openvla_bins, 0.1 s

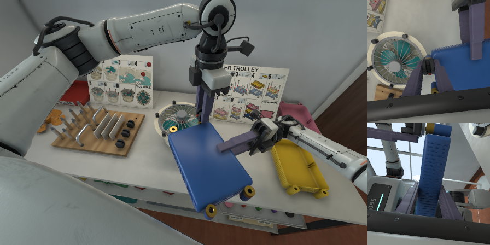R 107 89 410, -92 29 -25, 0 67 74, 44. L 60 -25 449, 0 67 74, 34 70 -63, 27. Base. Head 23 48. Camera 598, 0 -67 -74

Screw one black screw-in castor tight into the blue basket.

128 128 128 128 128 128 70 128 128 128 128 128 128 103 128 128 128 128 128
